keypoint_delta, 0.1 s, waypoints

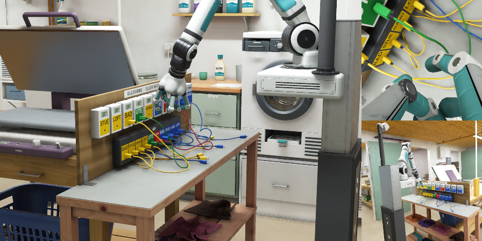R -57 347 2118, -29 91 29, 65 41 -64, 39, tips 0 28 100, 19 -6 146, 16 22 108, -16 22 108, -20 -6 146. Base. Camera 562, 0 18 98, 100 0 0

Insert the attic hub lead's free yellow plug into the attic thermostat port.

R552499547530509505512500498t500500500i500500500m500500500r500500499l500500500 B500500500
